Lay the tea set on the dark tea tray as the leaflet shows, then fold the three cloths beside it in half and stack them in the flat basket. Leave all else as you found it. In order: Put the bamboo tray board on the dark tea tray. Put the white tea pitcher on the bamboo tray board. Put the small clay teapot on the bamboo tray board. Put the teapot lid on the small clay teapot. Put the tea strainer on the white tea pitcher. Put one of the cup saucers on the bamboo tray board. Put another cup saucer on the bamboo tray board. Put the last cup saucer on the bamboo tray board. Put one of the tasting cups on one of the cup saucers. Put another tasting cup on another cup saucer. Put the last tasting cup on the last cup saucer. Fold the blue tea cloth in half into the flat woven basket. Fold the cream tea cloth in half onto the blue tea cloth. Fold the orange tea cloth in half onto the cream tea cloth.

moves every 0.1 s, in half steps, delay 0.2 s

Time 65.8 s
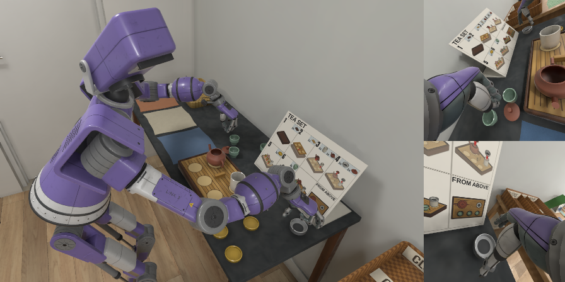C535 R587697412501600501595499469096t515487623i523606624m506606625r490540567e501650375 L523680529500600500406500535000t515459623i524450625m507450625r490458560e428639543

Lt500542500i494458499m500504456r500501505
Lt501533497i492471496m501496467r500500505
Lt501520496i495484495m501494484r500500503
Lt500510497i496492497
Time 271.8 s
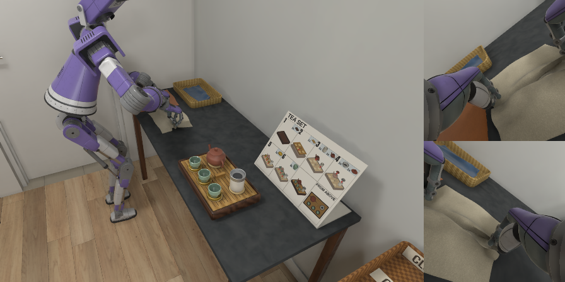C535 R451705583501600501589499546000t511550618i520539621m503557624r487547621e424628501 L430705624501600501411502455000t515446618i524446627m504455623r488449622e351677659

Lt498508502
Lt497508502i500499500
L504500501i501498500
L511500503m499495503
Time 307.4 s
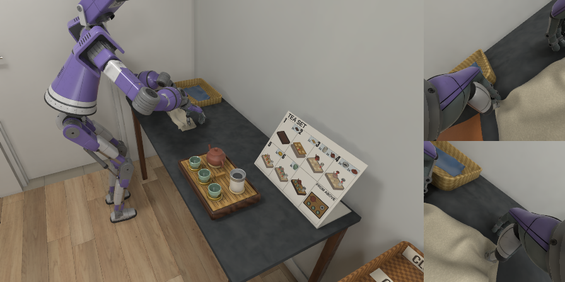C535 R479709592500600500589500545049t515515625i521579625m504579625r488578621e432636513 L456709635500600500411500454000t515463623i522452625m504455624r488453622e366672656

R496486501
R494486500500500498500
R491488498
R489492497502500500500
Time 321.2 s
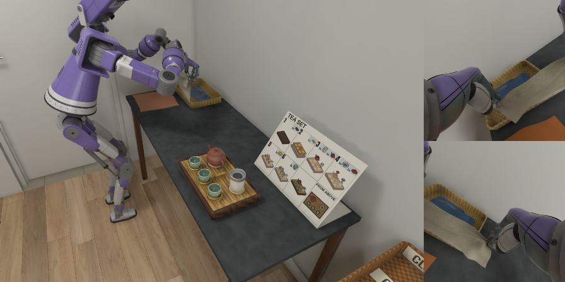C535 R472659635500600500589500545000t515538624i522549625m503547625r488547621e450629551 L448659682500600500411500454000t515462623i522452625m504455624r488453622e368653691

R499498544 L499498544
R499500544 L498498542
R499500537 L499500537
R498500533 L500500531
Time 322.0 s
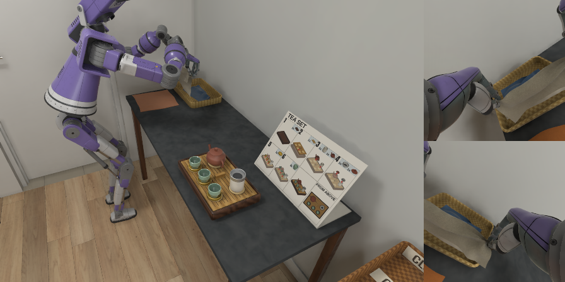C535 R471659650500600500589500545000t515538624i522549625m503547625r488547621e450629565 L448659697500600500411500455000t515463623i522452625m504455624r488453622e364651696

L499500504
hold
hold
hold
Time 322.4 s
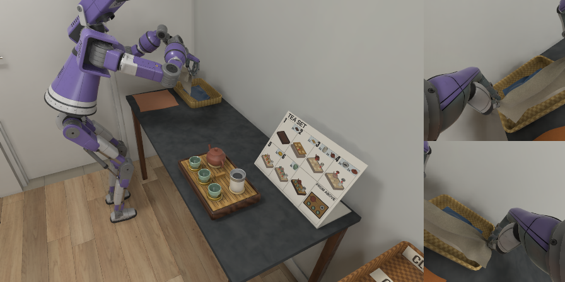C535 R471659653500600500589500545000t515538624i522549625m503547625r488547621e450629568 L448658699500600500411500455000t515463623i522452625m504455624r488453622e363651697

hold
hold
R502504501 L502504500
R502508501 L502508501
R505514503 L505516503
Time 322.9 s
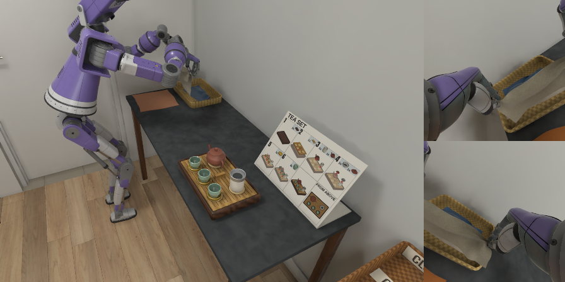C535 R471659653500600500589500545000t515538624i522549625m503547625r488547621e450629567 L448659700500600500411500455000t515463623i522452625m504455624r488453622e363651697

R510518506 L505520505
R510522508500498500500 L507522504
R510522506 L507524504500498500500
R512522505 L507524502
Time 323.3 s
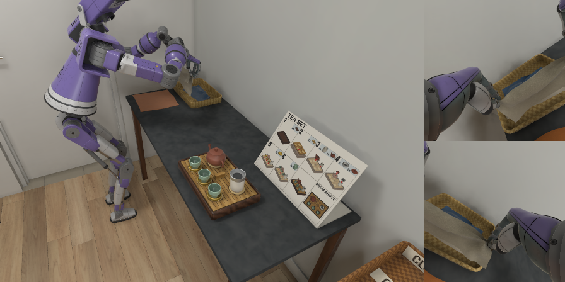C535 R473661653500600500589500545000t515538624i522549625m503547625r488547621e449630568 L448662700500600500411500455000t515463623i522452625m504455624r488453622e363652696

R512522505 L507524502
R510524506e499502502 L505524505
R510524506500498500500 L508524506
R512522505 L508522506500498500500
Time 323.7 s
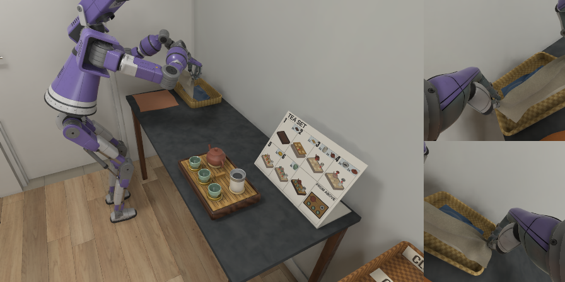C535 R475667655500600500589500546000t515538624i522549625m503547625r488547621e448631569 L450667701500600500411500454000t515463623i522452625m504455624r488453622e362654695

R512524505 L510522506
R512522507 L510522506
R512522507 L510522506
R512522507 L512522505
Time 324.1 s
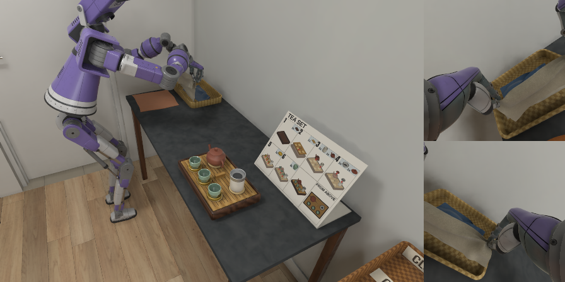C535 R478671656500600500588500547000t515538624i522549625m503547625r488547621e448632569 L452672702500600500412499453000t515463623i522452625m504455624r488453622e362654694

R514522505 L514522507
R514520505 L514520507
R512520507 L512520507
R512522507 L512520507
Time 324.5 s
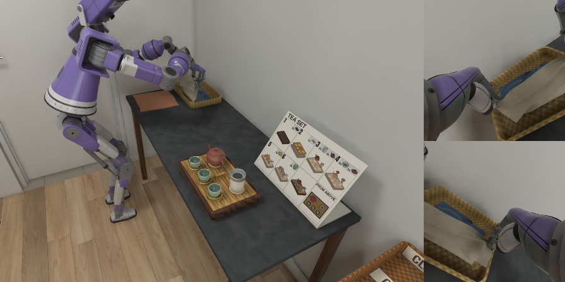C535 R480676657500600500588500547000t515538624i522549625m503547625r488547621e447634571 L454677703499600500412499453000t515463623i522452625m504455624r488453622e363655693

R512522507 L512520507
R509522504 L510520506
R505522503 L507520504
R500518500 L504518501
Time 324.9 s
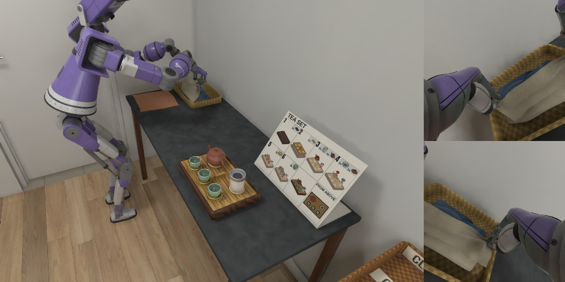C535 R483681659500600500588500547000t515538624i522549625m503547625r488547621e446635573 L457681705500600500412499453000t515463623i522452625m504455624r488453622e364655691

R496514499 L500514500
R496510499 L500512498
R498506499 L500508500
hold
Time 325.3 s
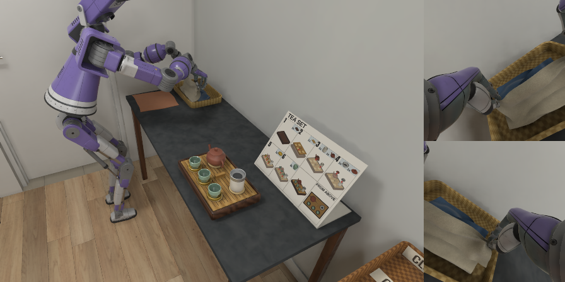C535 R483685659500600500588500547000t515538624i522549625m503547625r488547621e445637573 L458685705500600500412499453000t515463623i522452625m504455624r488453622e364656691

R500502500
hold
hold
hold
hold
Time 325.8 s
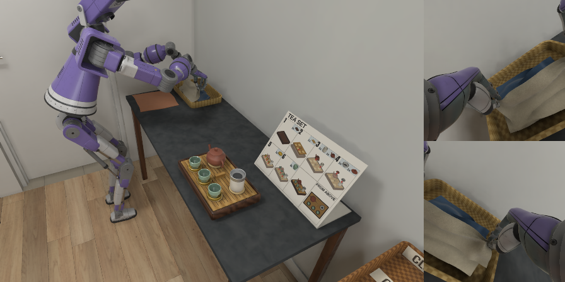C535 R483686659500600500588500547000t515538624i522549625m503547625r488547621e445638573 L458686705500600500412500453000t515463623i522452625m504455624r488453622e364656690

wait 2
R502498501 L502500501
R507498502 L505498503
R512496505 L509496504
R514496507 L512496507
R516494508 L515496509
R519496510 L516496508
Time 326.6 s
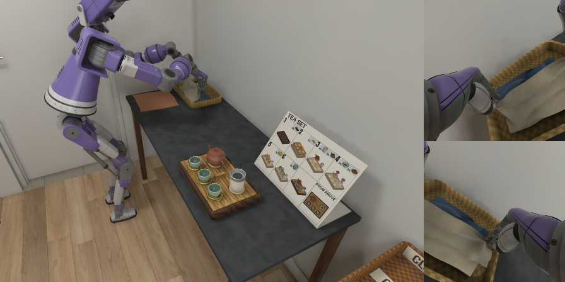C535 R484685660500600500588500547000t515538624i522549625m503547625r488547621e445637574 L459685706500600500412500453000t515463623i522452625m504455624r488453622e365656690

R519494510 L516494506
R519494510 L516494506501500498500
R519494510 L516494508
R516496508 L515496509
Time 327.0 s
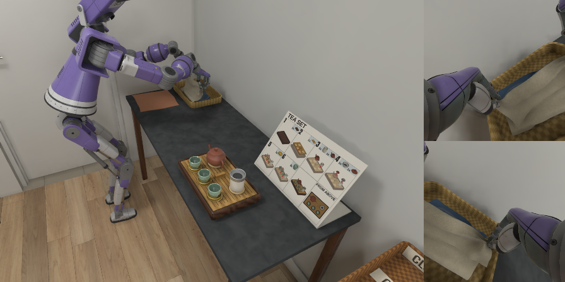C535 R488684662500600500588500547000t515538624i522549625m503547625r488547621e445635577 L463684708500600500412499453000t515463623i522452625m504455624r488453622e368654690

R510498506 L510498508
R502502501e502492501
R493506496 L497504497
R488506493 L490506494
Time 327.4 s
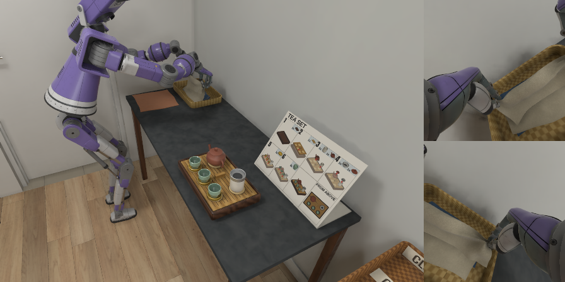C535 R492683663500600500588500547000t515538624i522549625m503547625r488547621e445634580 L466683709500600500412500453000t515463623i522452625m504455624r488453622e371652690

R485508491 L486508493
R486508493 L486506495
R488508493 L489506497e489502507
R493504496 L493502498
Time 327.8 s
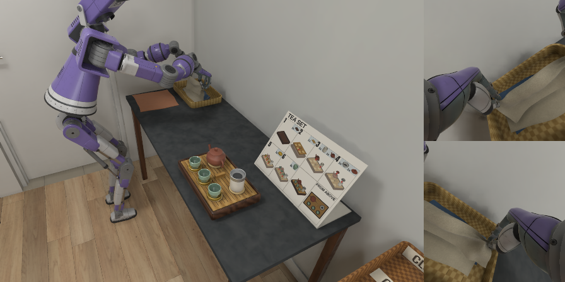C535 R489685662500600500588500547000t515538624i522549625m503547625r488547621e445635577 L464685708501600500412501453000t515463623i522452625m504455624r488453622e368654690

hold
R498500500
L500500500
R500500500
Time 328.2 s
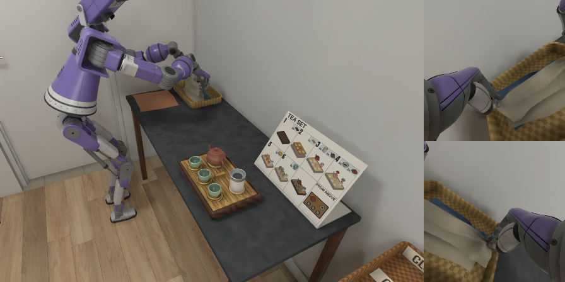C535 R488686661500600500588500547000t515538624i522549625m503547625r488547621e445635577 L462685708501600500412501453000t515463623i522452625m504455624r488453622e367654691

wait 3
R500504500 L500504500
R498508499 L500508500
R498512499 L500514500
R498516499 L502518500500500502500
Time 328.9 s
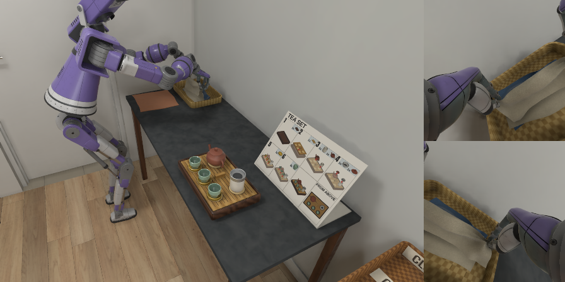C535 R488686661500600500588500547000t515538624i522549625m503547625r488547621e445636577 L462686708501600500412501453000t515463623i522452625m504455624r488453622e367654691

R498520499 L504522501
R500520498 L507522502
R502520500 L509520504
R504520501 L512518505
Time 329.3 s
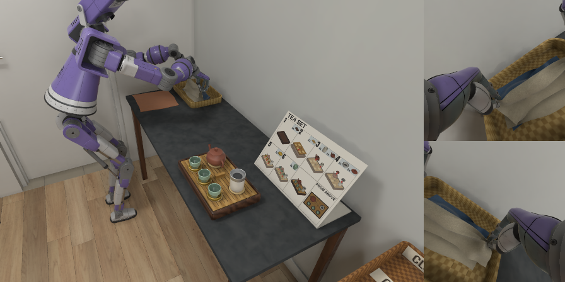C535 R487690661500600500588500547000t515538624i522549625m503547625r488547621e444637576 L463690708500600500412500453000t515462623i522452625m504455624r488453622e368654690

R507518504 L514516507
R508516506 L515516509
R510514506 L515514509
R512516505 L514516507
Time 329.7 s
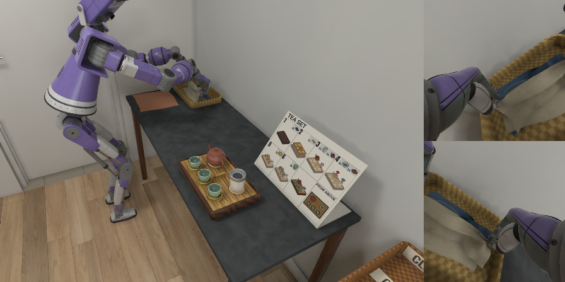C535 R488694661500600500588500547000t515538624i522549625m503547625r488547621e443639578 L466694709500600500412500453000t515462623i522452625m504455624r488453622e370654688

R512516505 L514516507
R510516506 L514516507
R510516506 L514516507
R512516505 L512516507
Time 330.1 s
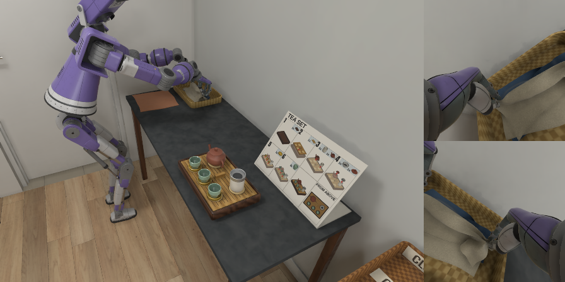C535 R491697663500600500588500547000t515538624i522549625m503547625r488547621e442639581 L469697711500600500412500453000t515462623i522452625m504455624r488453622e373653687

R512514505 L512514507
R510512506 L514514507
R507512504 L512512505
R507510504 L508510506
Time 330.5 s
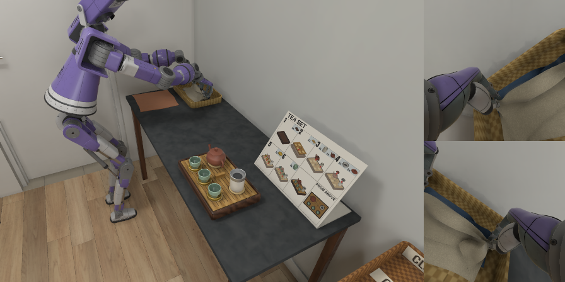C535 R493700664500600500588500547000t515538624i522549625m503547625r488547621e440639584 L472700712500600500412500453000t515462623i522452625m504455624r488453622e376651686

R505506503 L505506505
R502504501 L504504501
L502502500
hold
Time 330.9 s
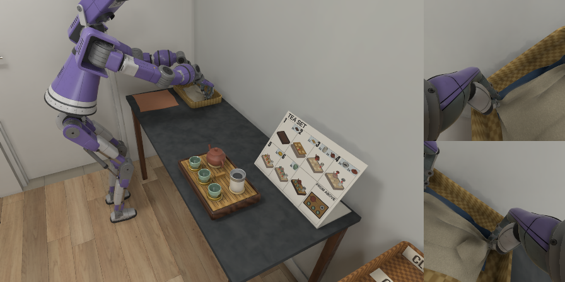C535 R494702664500600500588500547000t515538624i522549625m503547625r488547621e439639587 L473702713500600500412500453000t515462623i522452625m504455624r488453622e379649684

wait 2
Rt505536481i497478489m502492495r499503501 Lt505467483i496521489m501507496r499497500
Rt502515493i499499498m501507499r499509501 Lt503487494i499500498m500492500r499491501
Rt500489500i500519501m500519501r499525501 Lt501511501i500479502m500478502r499475501
Rt500478501i500524501m498523501r499527500 Lt500521502i500473501m500475502r500473500
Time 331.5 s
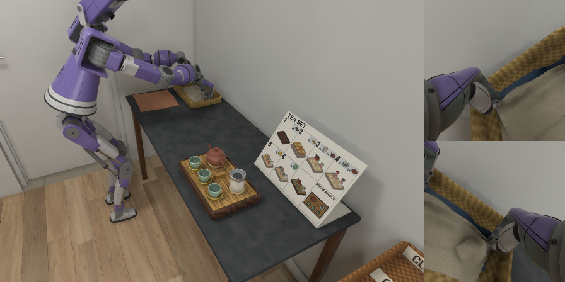C535 R494703664500600500588500547000t515538624i521550625m505548625r487548622e439639587 L474703713500600500412500453000t515463623i522451625m504454624r488452622e379649684

Rt500473501i499523499m499520500r501520499 Lt500527503i499473499m501479500
Rt500483501i499515499m500514500r501510499 Lt500516501i499486498m500486499
Rt500495500i500506499 Lt500505500i499496499
Lt500499500
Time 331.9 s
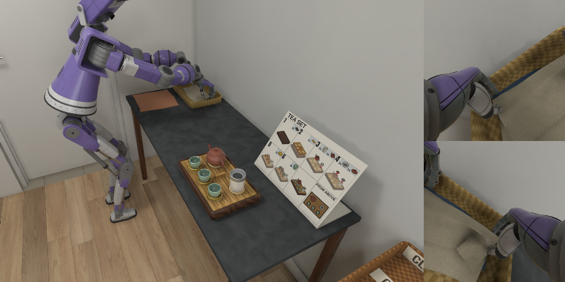C535 R494703664500600500588500547040t515518624i521573626m504572625r487575622e439639587 L474703713500600500412500453041t515482625i521424625m504428625r487424622e379649684

L500500500498500500500m500499501
hold
hold
hold
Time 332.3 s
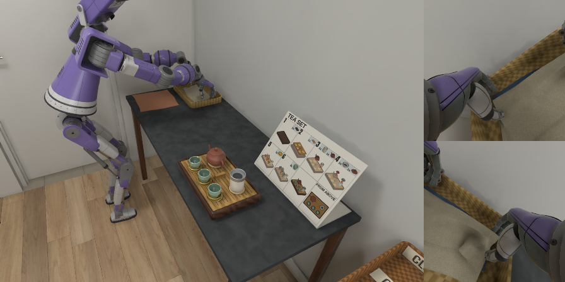C535 R494703664500600500588500547046t515516624i521577625m504577625r487578622e439639587 L474703713500600500412500453046t515484624i521423625m504423625r487423622e379649684

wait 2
L500498500
R500496500 L500494500
R500492500 L500486500
R500490500 L500480500
R500488500 L498476500
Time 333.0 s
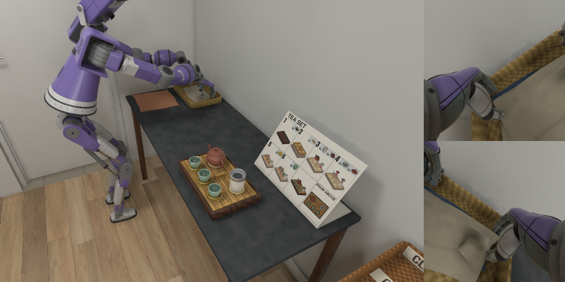C535 R494702664500600500588500547046t515516624i521577625m504577625r487578622e439639587 L474702713500600500412499453046t515483624i521423625m504423626r487423622e379649684

R500486500 L496476499
R500486500 L491476498
R500486500 L487478497
R500486500 L484480496
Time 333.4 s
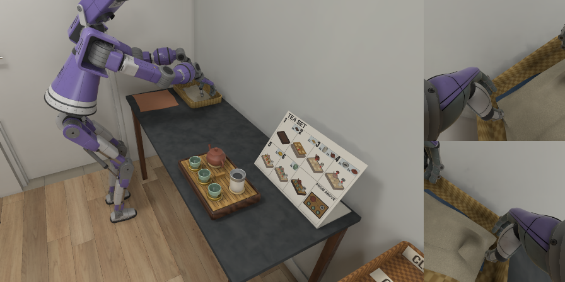C535 R494699665500600500588500547046t515516624i521577625m504577625r487578622e440638586 L473696713500600500412500453046t515483624i521423625m504423626r487423622e379649686

R498486500 L482482494
R494486501500500498500 L480482495
R493488504501500496500 L480482495
R489492505 L482484494
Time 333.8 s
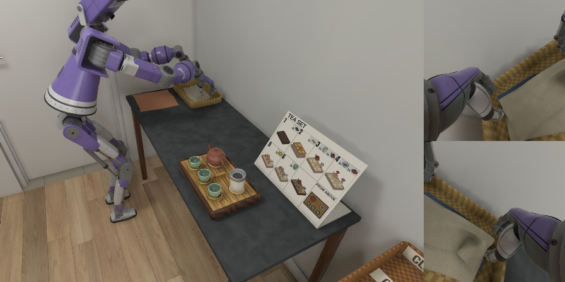C535 R494696665501600500588499547046t515516624i521577625m504577625r487578622e441638584 L469692712500600500412500453045t515483624i521423625m504423626r487423622e374651688

R489494505501500498500 L482484494
R491494504503500497500 L482486494
R492494502e504496493 L486488495
R496496501501500498500 L491492498
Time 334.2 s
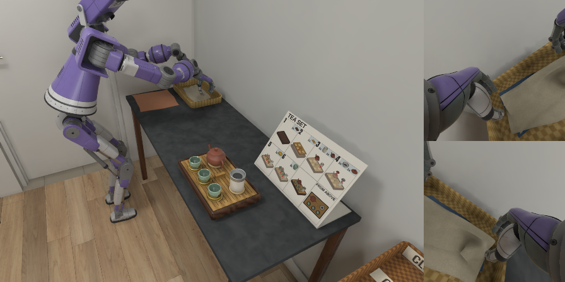C535 R492694666503600501588497547046t515516624i521577625m504577625r487578622e441638584 L465688711500600500412500453045t515483624i521423625m504423626r487423622e371652689

R497496503 L493496498
L496498499
hold
hold
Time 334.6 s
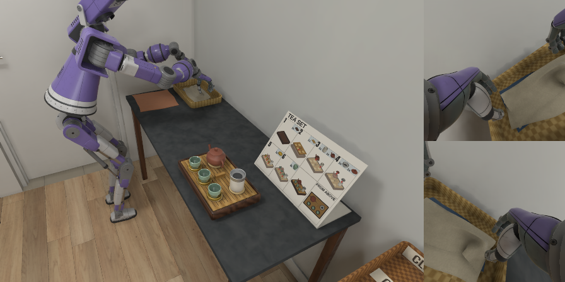C535 R491694666504600502588495547046t515516624i521577625m504577625r487578622e442638582 L463687710500600500412500453045t515483624i521423625m504423626r487423622e369653690

hold
R501502504501500496500t500495500i500505500m500506500r500506500
R500504508504500493500t500489500i500511500m500511500r500511500
R501508512506500490500t500488500i500511500m500511500r500511500
R502510516507500486500t500492500
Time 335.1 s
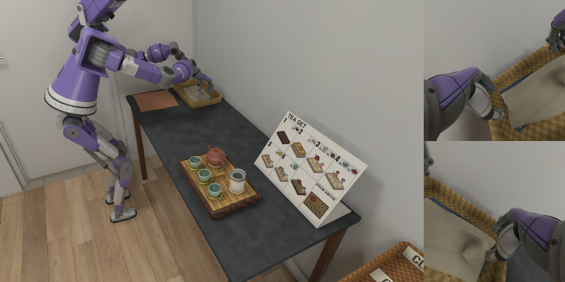C535 R491694666506600503588494547047t515516624i521578625m504578625r487579622e441638583 L463687710500600500412499453045t515483624i521423625m504423626r487423622e369653690

R500512518508500484500i500503500m500503500r500503500
R501514520510500483500
R503512520510500483500
R502512518508500484500
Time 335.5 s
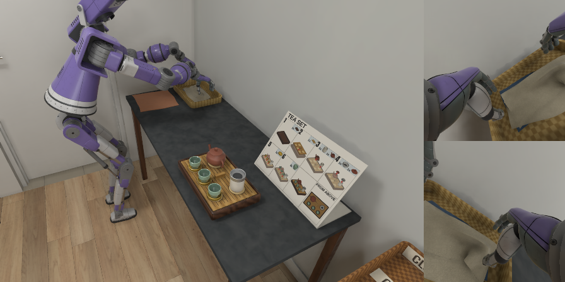C535 R491696670515599507587483546069t515505624i521589625m504589625r487589622e440640583 L463687710500600500412499453045t515483624i521423625m504423626r487423622e369653690

R501512514507500486500
R501508512505500488500
R500504508504500493500
R501504506505500495500
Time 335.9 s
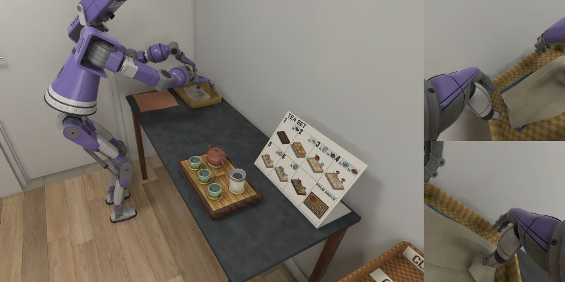C535 R493698674526596513584471545070t515504624i521589625m504589625r487590622e437644585 L463687710500600500412499453045t515483624i521423625m504423626r487423622e369653690

hold
hold
hold
hold
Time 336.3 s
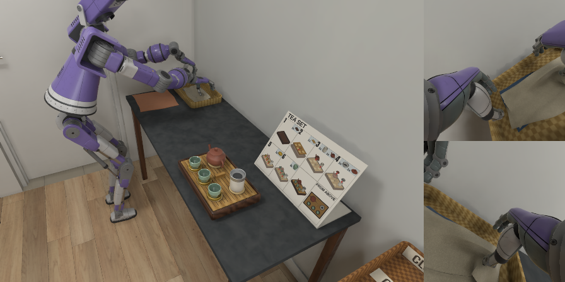C535 R493699675530594516583466544070t515504624i521589625m504589625r487590622e435645586 L463687710500600500412499453045t515483624i521423625m504423626r487423622e369653690

R500502500
R500504500
R498506500
R500508500
R500510500
R500510500
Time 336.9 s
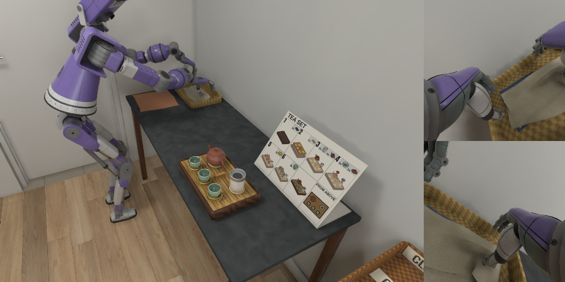C535 R493699675530594516583466544070t515504624i521589625m504589625r487590622e435645586 L463687710500600500412499453045t515483624i521423625m504423626r487423622e369653690

R498508500
R500508500
R500508500
R500510500
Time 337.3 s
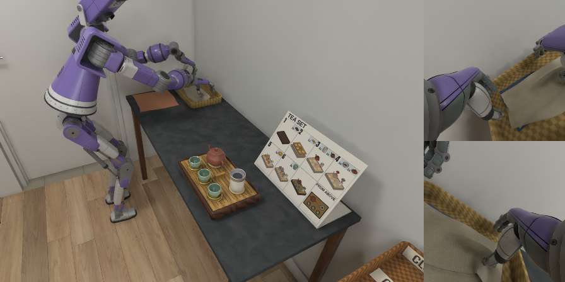C535 R493701675530594516583466544070t515504624i521589625m504589625r487590622e434646587 L463687710500600500412499453045t515483624i521423625m504423626r487423622e369653690

R500510500
R500510500
R500508500
R500506500
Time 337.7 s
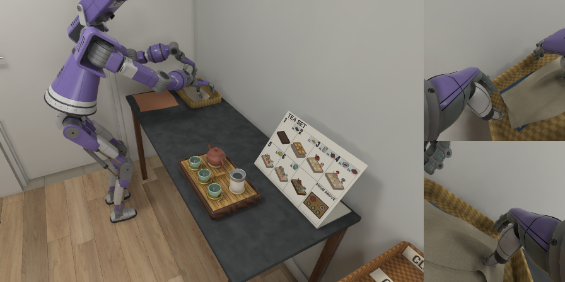C535 R493703675530594516583466544070t515504624i521589625m504589625r487590622e433646588 L463687710500600500412499453045t515483624i521423625m504423626r487423622e369653690

R500500500
hold
hold
hold
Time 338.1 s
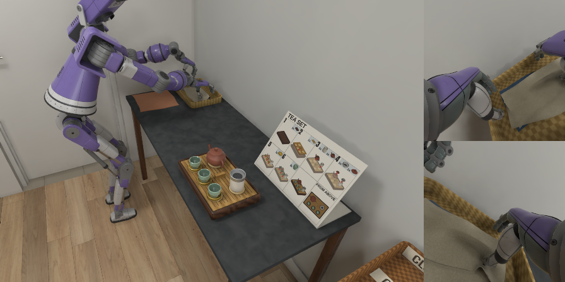C535 R493704676530594516583466544070t515505624i521589625m504589625r487590622e433646588 L463687710500600500412499453045t515483624i521423625m504423626r487423622e369653690

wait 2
R497500497
R493500496
R490500494t501499500
R488500495
